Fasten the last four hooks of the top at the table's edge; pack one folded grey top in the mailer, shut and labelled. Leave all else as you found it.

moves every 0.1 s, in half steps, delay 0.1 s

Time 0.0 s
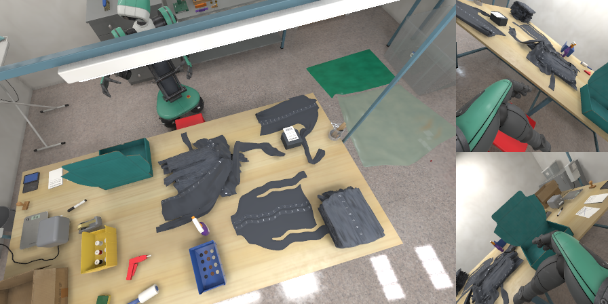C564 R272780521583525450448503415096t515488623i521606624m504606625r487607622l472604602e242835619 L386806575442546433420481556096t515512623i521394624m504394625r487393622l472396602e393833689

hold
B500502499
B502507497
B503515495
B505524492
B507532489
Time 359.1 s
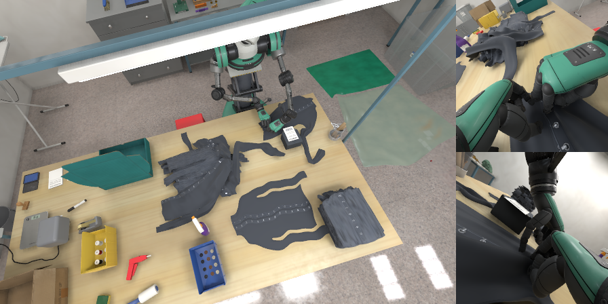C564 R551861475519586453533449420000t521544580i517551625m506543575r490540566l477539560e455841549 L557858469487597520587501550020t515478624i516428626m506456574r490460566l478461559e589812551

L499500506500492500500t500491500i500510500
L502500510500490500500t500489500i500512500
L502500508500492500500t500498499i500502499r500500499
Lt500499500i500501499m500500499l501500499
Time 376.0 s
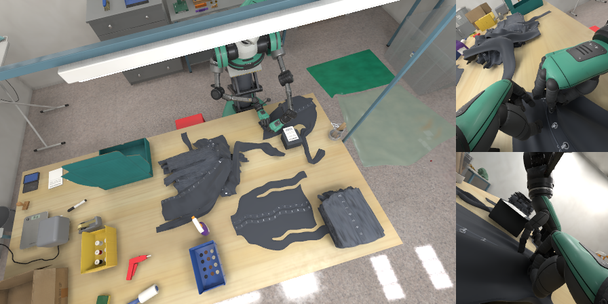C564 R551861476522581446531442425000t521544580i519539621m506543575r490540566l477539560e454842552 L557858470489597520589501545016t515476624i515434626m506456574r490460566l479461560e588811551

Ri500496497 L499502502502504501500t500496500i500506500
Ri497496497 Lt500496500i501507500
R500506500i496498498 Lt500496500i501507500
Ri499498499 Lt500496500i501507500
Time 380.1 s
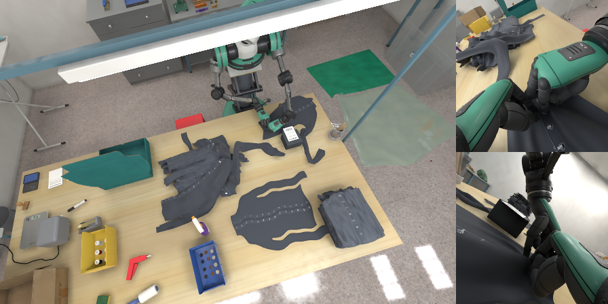C564 R552861475522581445531441426000t521544580i518541622m506543575r490540566l477539560e454842552 L556860471488597521591502541000t515460624i517449625m506456573r490460565l479461558e587811550

Ri498502501
hold
Ri497503500
Ri497503500
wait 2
R500504498i497503500m500501499
R500506498i497503500
Ri497504501
R500506498i496504501
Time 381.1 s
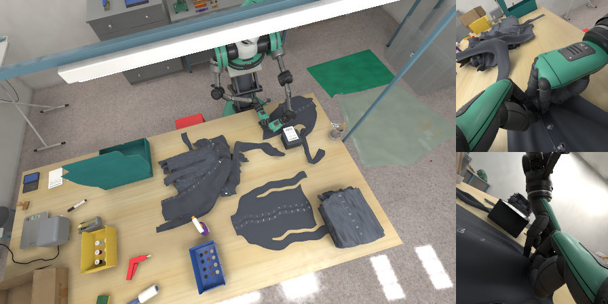C564 R552861475522580445531441426000t521543581i518544623m506544574r490540566l477539560e454842552 L556860471489597521591502541000t515460624i517449625m506456573r490460565l479461558e587811550

R500508498i496505501m500499501
Ri496506501
R501508498
Ri495506501
Ri495506501
Ri495507501
hold
Ri495507501
Ri495508501
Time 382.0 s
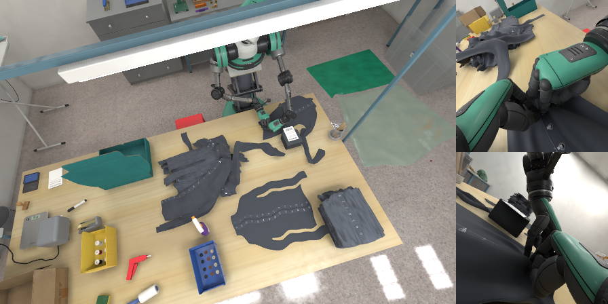C564 R552861475523580445531441426000t521544580i517547624m506543575r490540566l477539560e454842552 L556860471489597521591502541000t514460624i517449625m506456573r490460565l479461558e587811550

hold
Ri494508502
R499506496
R499508496i495507501
hold
R499510496i495505501
Ri495505501
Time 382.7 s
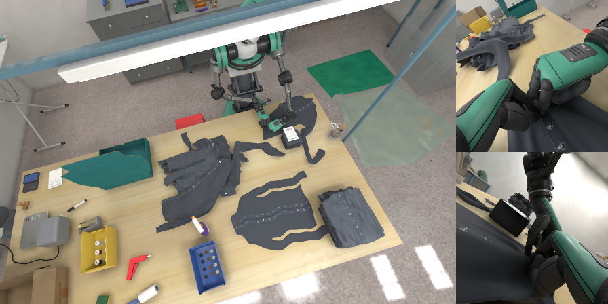C564 R552862475523580445531440426000t521544580i517549625m506543575r490540566l477539560e454842552 L556860471489597521591502541000t514460624i517448625m506456573r490460565l479461558e587811550

R499512496
Ri496503500
Ri496502500
hold
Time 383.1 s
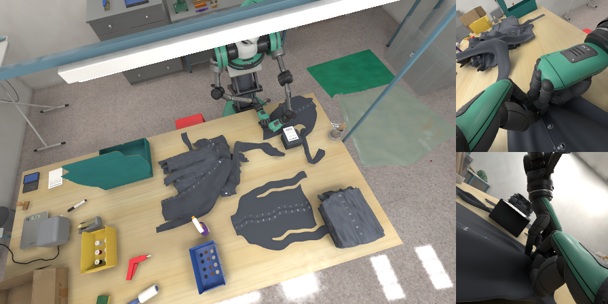C564 R552862476523580445531440426000t521544580i517551625m506543575r490540566l477539560e454842553 L556860471489597521591502541000t514460624i517448625m506456573r490460565l479461558e587811550

Ri497501500
Ri497499499
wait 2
Ri497500500
L500506500
